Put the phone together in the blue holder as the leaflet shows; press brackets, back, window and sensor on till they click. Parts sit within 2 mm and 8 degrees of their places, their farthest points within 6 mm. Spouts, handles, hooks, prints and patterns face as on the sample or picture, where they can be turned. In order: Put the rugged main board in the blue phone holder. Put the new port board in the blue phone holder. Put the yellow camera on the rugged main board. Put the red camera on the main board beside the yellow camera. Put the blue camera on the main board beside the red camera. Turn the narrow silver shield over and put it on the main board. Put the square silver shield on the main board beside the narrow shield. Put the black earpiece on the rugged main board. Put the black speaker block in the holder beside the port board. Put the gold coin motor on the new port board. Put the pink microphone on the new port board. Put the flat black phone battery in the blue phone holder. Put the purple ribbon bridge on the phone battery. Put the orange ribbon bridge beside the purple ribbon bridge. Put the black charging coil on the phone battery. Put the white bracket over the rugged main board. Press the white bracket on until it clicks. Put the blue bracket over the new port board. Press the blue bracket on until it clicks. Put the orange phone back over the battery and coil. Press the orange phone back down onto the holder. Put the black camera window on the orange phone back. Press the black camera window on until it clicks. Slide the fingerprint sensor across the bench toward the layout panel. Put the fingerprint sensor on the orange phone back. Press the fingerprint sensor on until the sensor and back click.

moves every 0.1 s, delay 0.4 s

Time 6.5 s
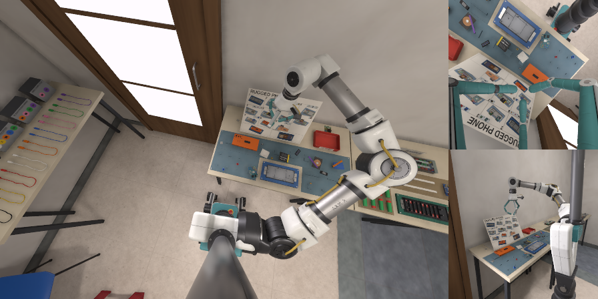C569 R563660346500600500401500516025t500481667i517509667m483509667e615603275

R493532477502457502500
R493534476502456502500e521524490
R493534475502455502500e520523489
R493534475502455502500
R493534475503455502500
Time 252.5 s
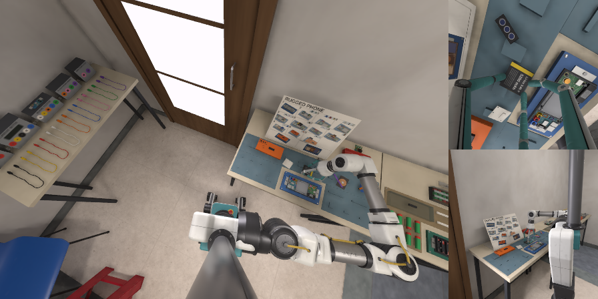C569 R630731298490599506453500412045t500451699i515510699m485510700e643654205

Rt500513500i499488498m501487498
hold
hold
hold
R499499499
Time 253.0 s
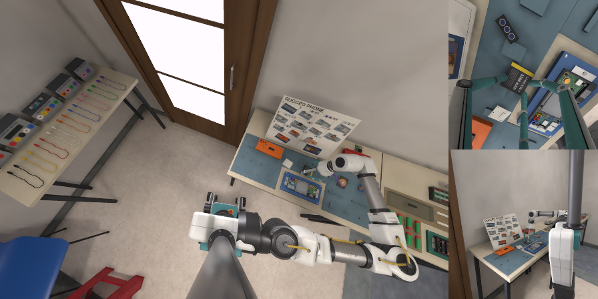C569 R630731298490599506453500412044t500452699i515511700m485511700e643654205

R499498499
R500494499
R500490499
R500485498
R499483497500498500500
R499484497501491499500
R498487497501482499500
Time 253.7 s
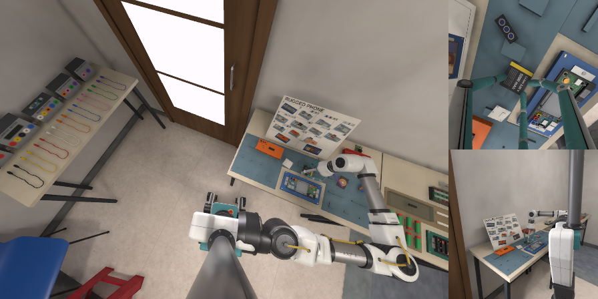C569 R630730298490599505453500412044t500451700i515509700m485509700e643654205

R498489497502471498500
R497490496503464497500
R496490496503459497500
R496490495503457497500
R496490495503456497500
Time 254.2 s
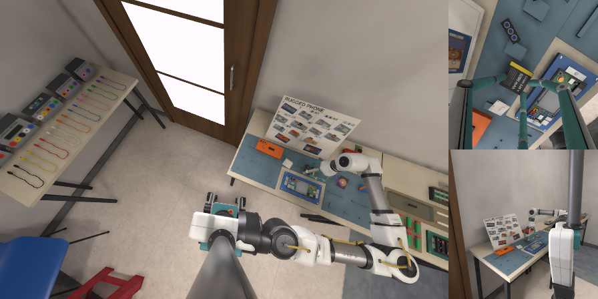C569 R630725297490599505460501408044t500450700i515509700m485509700e643654204

R496490494503456497500
R496491493503456497500
R496492493503456497500
R495495492503456497500
R494497491503456497500
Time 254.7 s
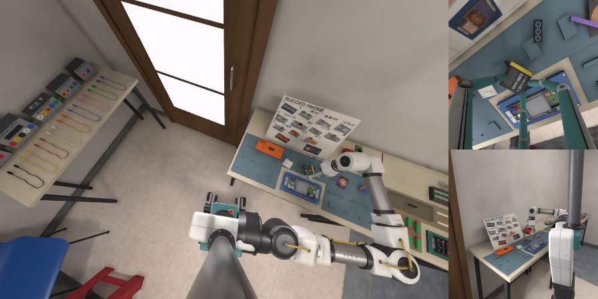C569 R629722296491600504514505401044t500450700i515509700m485509700e642654204

R494498490502456497500
R494498490502456497500
R494499491502456498500
R494499491502456498500
R494499490501456498500
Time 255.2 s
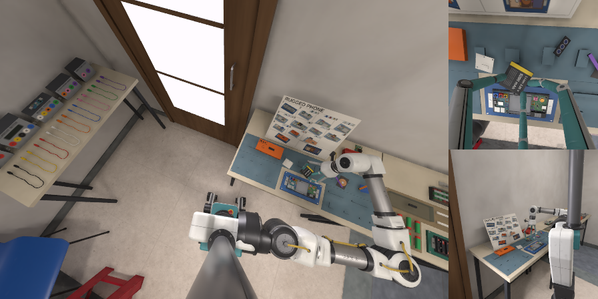C569 R628720293494600503568507427044t500450700i515509700m485509700e642653202

R494499490501456498500
R494499490501456498500
R494499490501456498500
R494499490501456498500
R494499490500456498500
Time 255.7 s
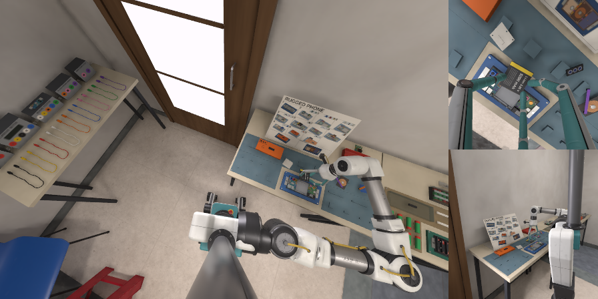C569 R626720289495600502598505480044t500450700i515509700m485509700e641653199

R494499490500456498500
R494499490500456498500
R494499491500457499500
R494499491500459499500
R495501493500465499500
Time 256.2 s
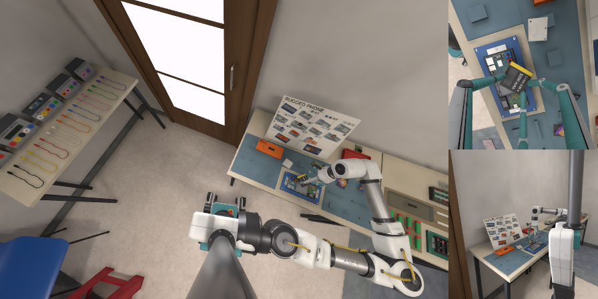C569 R625720285497600501592502540044t500450700i515509700m485509700e641653197

R496503494500472499500
R497507495500482499500
R498510497
R498508498
hold
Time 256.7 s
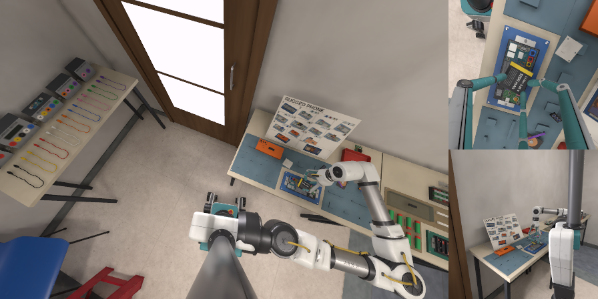C569 R623720282499600500555500584044t500450700i515509700m485509700e640652195

R499501499
Re500518500
Re500518500
hold
Re500522501
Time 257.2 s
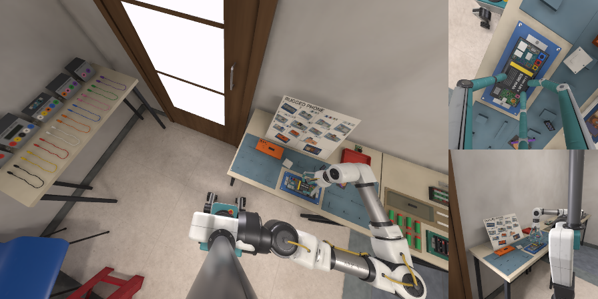C569 R622724281500600500541500591044t500450700i515509700m485509700e640652194

Re498514501
hold
hold
hold
hold
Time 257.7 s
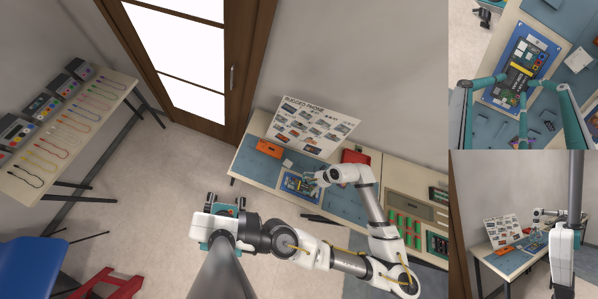C569 R623724281500600500541500591044t500450700i515509700m485509700e640656194

hold
R498502500
R498505500
R499507500
R499507500
R499506500
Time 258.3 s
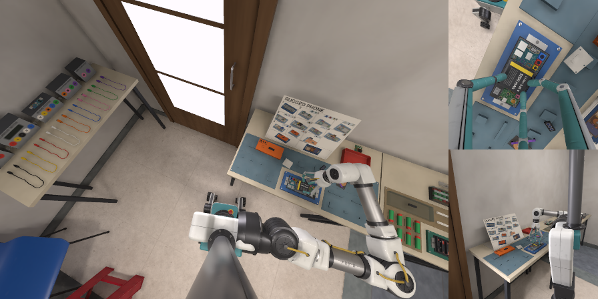C569 R623724281500600500541500591044t500450700i515509700m485509700e640658194

R499505499
hold
hold
R499499499t500513499i499492499m501500499
Rt500517498i500494499m501500498
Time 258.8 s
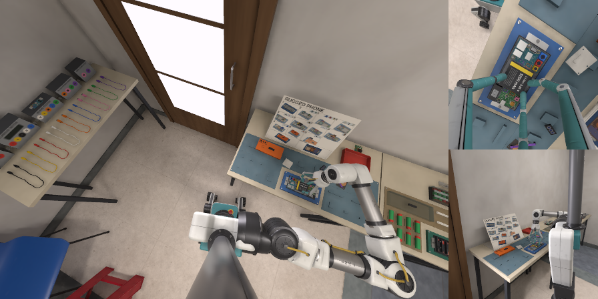C569 R623727281500600500541500591044t500450700i515509700m485509700e640658194

Ri500495499
R498498500t500517498i499496499m501498498
Ri500496499m500495498
Rt500517498i500497499m500493499
hold
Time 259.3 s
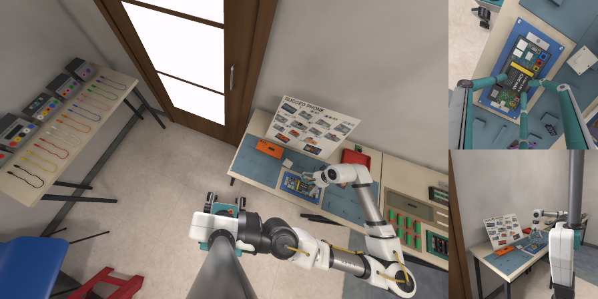C569 R623728281500600500541500591044t500452700i516511700m485511699e640658194

hold
Rt500484500i500497500m500495502
Rt500483500i500498500m501491502
Rt500483500m502491502
Rt500496500m503492500
Rt500505500m503494498
Rt500507500m499498498
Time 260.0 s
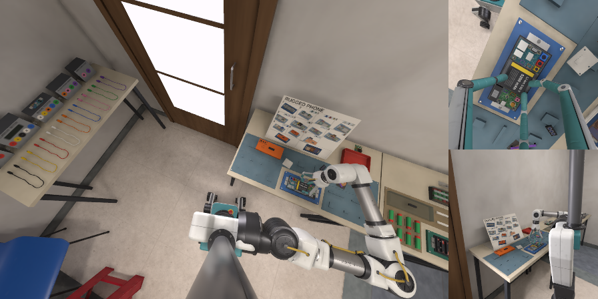C569 R623727281500600500541500591045t500452700i515511700m484510699e640658194

Rt500506500m495502498
R498499498m494503498
Rm496504498
Rm501501499
Rm504499501
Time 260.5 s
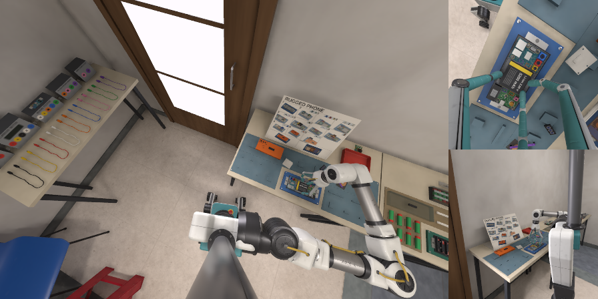C569 R623727282500600500541500591050t500441700i515510700m485507701e640658194

Rm504498501
hold
hold
R499496499t500505500i517509485m484509485
R499492499t500511500i512506470m489506470
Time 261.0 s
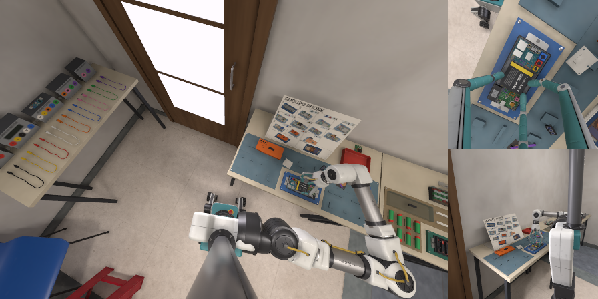C569 R623727281500600500541500591051t500444700i515510700m482510699e640658194

R499489499t500512500i507503472m493504472
R499488499t500512489i496498485m504498485
R502488500500501500500t500512476i492495496m508496496
R506487500500503500500t500512471i491495499m509495499
R510487501500505500500t500511481i495497500m505497500
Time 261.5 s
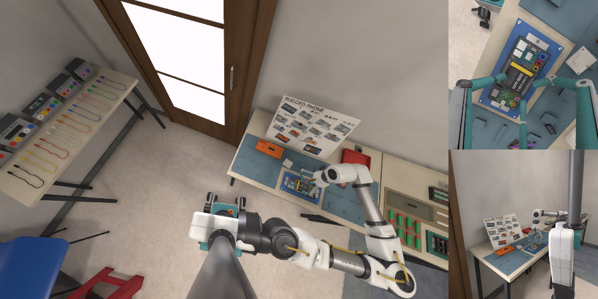C569 R623726281500600500541500591058t500452700i525515676m475514676e640658194

R513487501500506500500t500511492i496497500m504497500
R517489501500508500500t500509499i496498500m504498500
R522492502500509500500t500510500m503498500
R528495502500511500500t500505497i493496496m507496496e498505498
R532497502501512500500t500501500i499500500m501500500e499504498
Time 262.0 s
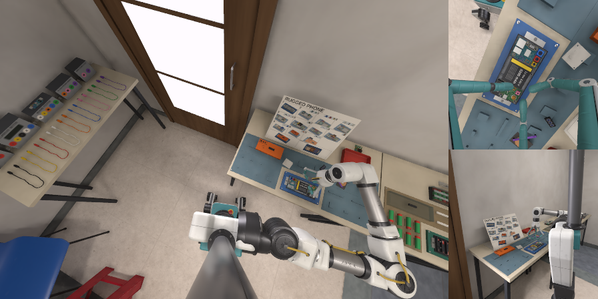C569 R625722282500600500544500590030t500473668i516509668m484509667e640657194

R534498503501513500500t500502499i498499499m502499499
R535498503501513500500t500510496i492495496m508495496
R535498503500513500500t500499501i501500501m499500501
R535498503500513499500t500498503i505503503m495503503
R535499502500513499500
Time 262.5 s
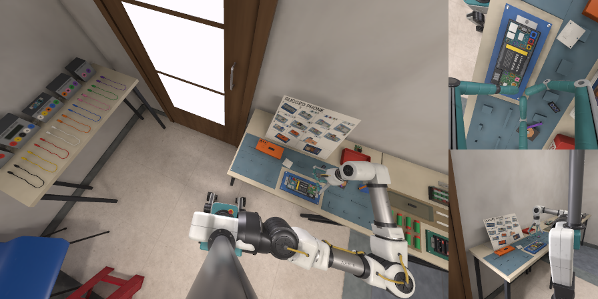C569 R635720283499600500556500583014t500483667i510506666m490506666e640658194

R535499502501513499500
R535499502501513500500
R535498503501513500500e502499509
R535499503500513500500e503499510
R534500503500513499500e503499512
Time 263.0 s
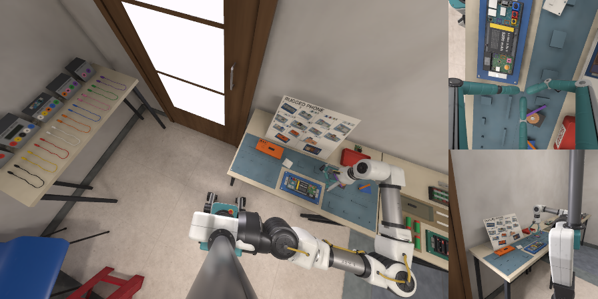C569 R650720284499600501570500571015t500486668i512507667m488507667e640657195

R532503503500513499500e503498511
R530506502501513499500e503497510
R529508502501513500500e502498510
R528511502501512500500
R524517502500512500500
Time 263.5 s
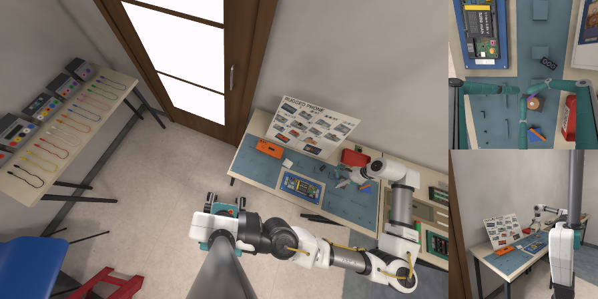C569 R664720285498600501582501557016t500486668i512507667m488507667e641656198

R519523501500511500500
R512524500500508499500
R506520500501505499500
R501512499
hold
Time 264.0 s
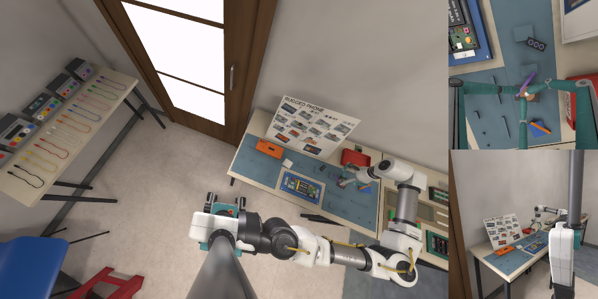C569 R676725286498600502591501542016t500486668i512507667m488507667e642655202

R499501499500500500500
hold
hold
hold
hold
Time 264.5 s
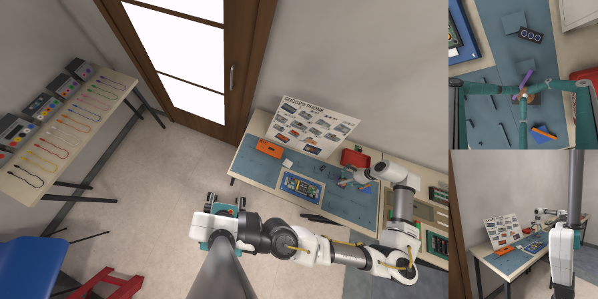C569 R678732287499600502593500537016t500486668i512507667m488507667e642655203

R498502499
R497507499501501500500
R497511500
R497513499
R498512500500501499500
R498510500
R498506500
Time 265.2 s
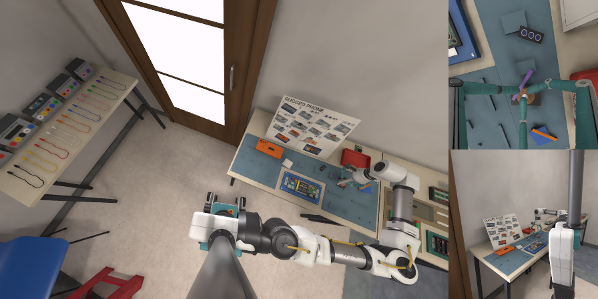C569 R678733287499600502593500537016t500486668i512507667m488507667e642655203

hold
hold
hold
hold
Rt500505500i496497500m504497500
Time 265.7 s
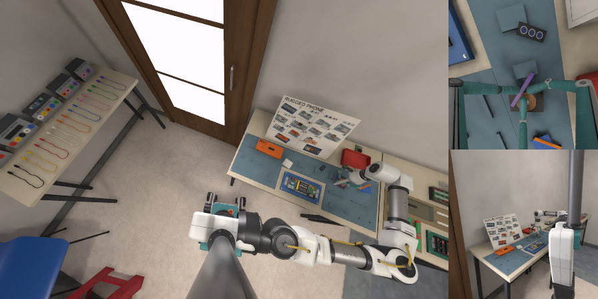C569 R678738287499600503593500535016t500486668i512507667m488507667e642655203

hold
Rt500505500i496497500m504498500
Rt500505500i496498500m504498500
Rt500500499i495498500m500500499
Ri496497500m499500500
Rt500502499i500499499m501499499
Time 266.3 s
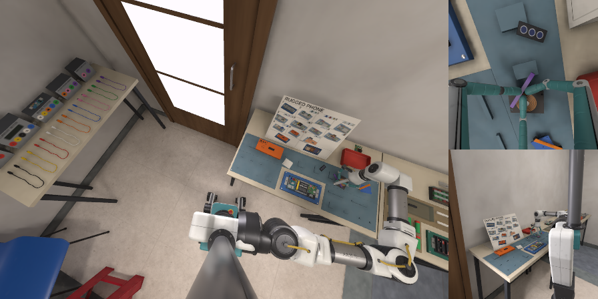C569 R678738287499600503594500535007t500490668i509505668m491505668e642655203

Rt500504499i500499499m503498499
hold
hold
R499498499
R499497499
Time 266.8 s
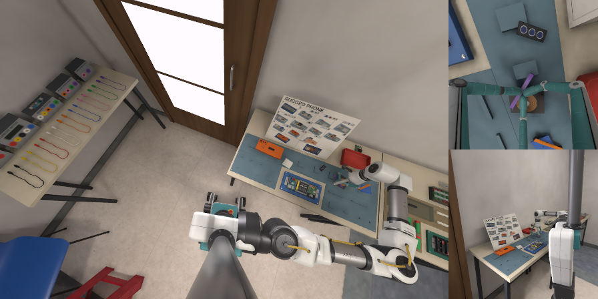C569 R678738287499600503594500535003t500491668i505504667m492505667e642655203

R499496499
R499495499
R498493499
R498490499
R497486499
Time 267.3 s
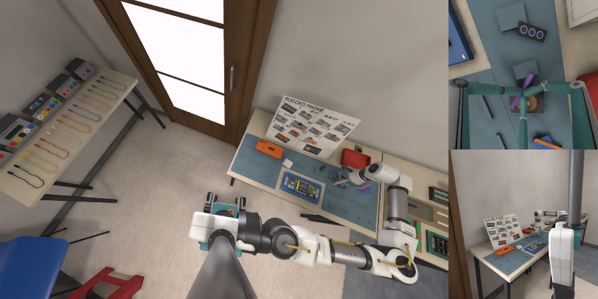C569 R678738287499600503594500535003t500491668i505504667m493504667e642655203

R495481498500498500500
R486477496500493500500
R473474494500487500500e496505489
R455479491499481500500e495508482
R440487488499477500500
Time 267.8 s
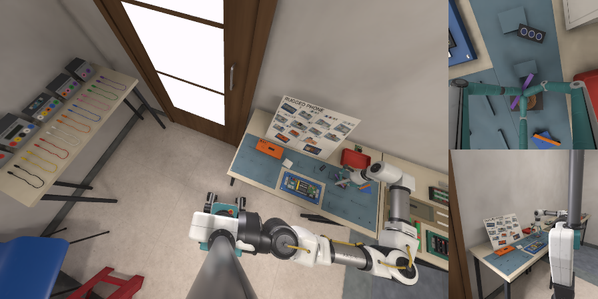C569 R678735287499600503594500535003t500491668i505504667m493504667e642655202

R430495486499474499500
R425498485499473499500
R423499484499473500500e492507480
R423499484499473501500
R426499485499474501500
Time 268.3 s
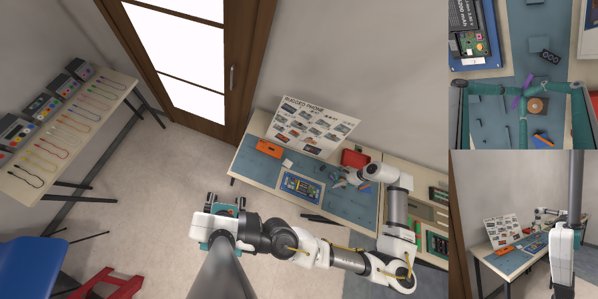C569 R663728284499600502584499555003t500491668i505504667m493504667e640657197

R429500485499475501500
R439502487499478501500e497501496
R452504490499483501500e499503499
R469508494499489501500e500503500
R484510497e500501500
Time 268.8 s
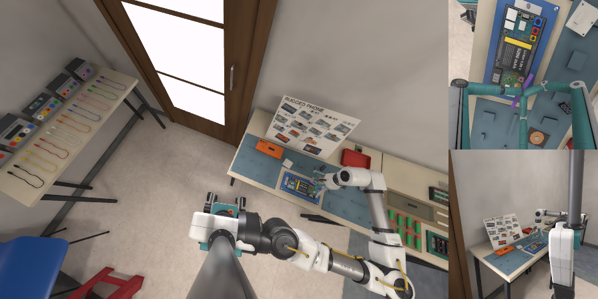C569 R634728278500600501558499581003t500491668i505504667m493504667e638659189

R493509498
hold
hold
hold
hold
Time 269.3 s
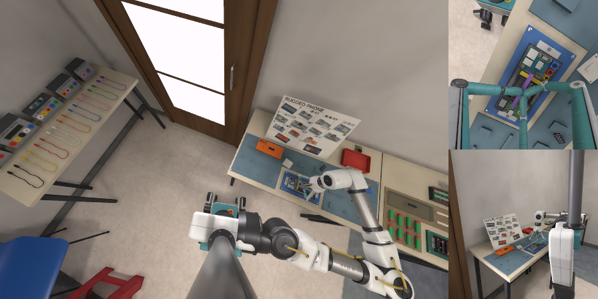C569 R619731276500600500541500591003t500491668i505504667m493504667e638659189

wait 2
R498500500500501498500
R497502501499502496500
R497505501
R497507500499501497500
R498507499
R499506499
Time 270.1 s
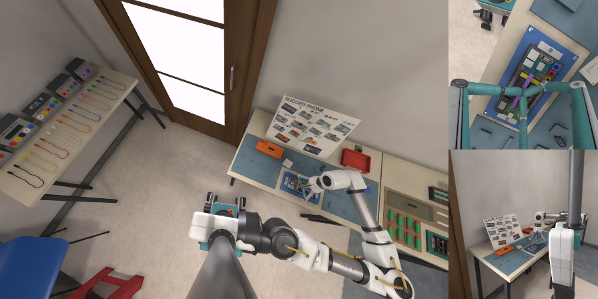C569 R618732275500600500542501591003t500491668i505504667m493504667e638659189

hold
hold
hold
hold
R499500500t500501499i501499500m500499500
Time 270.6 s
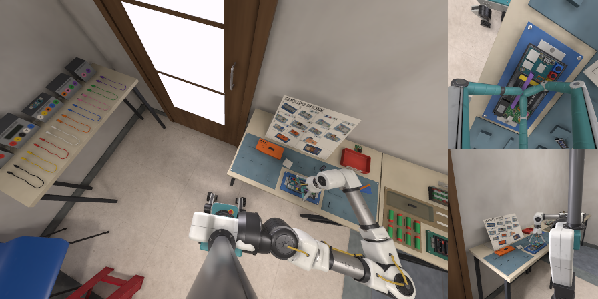C569 R618735276503600498543500590003t500491668i505504667m493504667e639658191

Rt500498499i504501500m497501500
R499499500t500496500i506502501m495502501
R499497499i506502501
R499494499t500496501
R499492499i501501500
R499492499t500499500
Rt500501500
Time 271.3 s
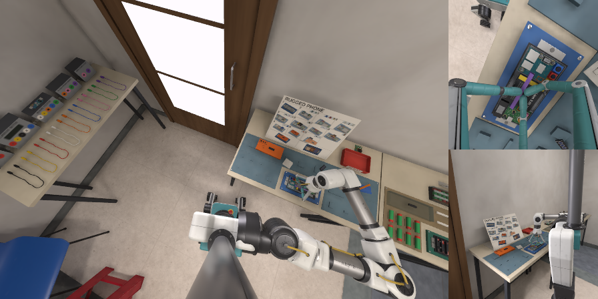C569 R618735276503600498543500590008t500490667i508505667m491505667e639658191

hold
hold
R499498500
hold
hold
